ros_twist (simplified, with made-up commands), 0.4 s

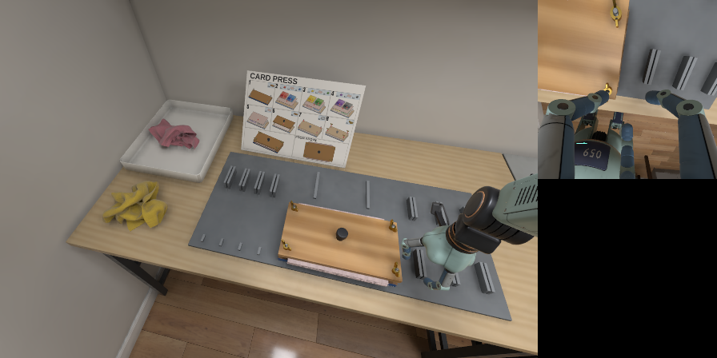R 333 -88 136, 3 -1 -100, -34 -94 0, 60, tips 0 -38 146, 32 19 146, -33 19 146. Base. Camera 44 227 738, 60 14 -79, 23 -97 0

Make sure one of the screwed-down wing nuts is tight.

twist: {linear: {x: 0.013, y: -0.091, z: 0.073}, angular: {x: 0.00, y: 0.00, z: 0.00}}
gripper: {position: 0.060}
thumb: {thumb_x: 0.000, thumb_y: 0.000, thumb_z: 0.000}
index: {index_x: 0.000, index_y: 0.000, index_z: 0.000}
middle: {middle_x: 0.003, middle_y: -0.002, middle_z: 0.000}
cmd_vel: {linear: {x: 0.000, y: 0.000}, angular: {z: 0.000}}
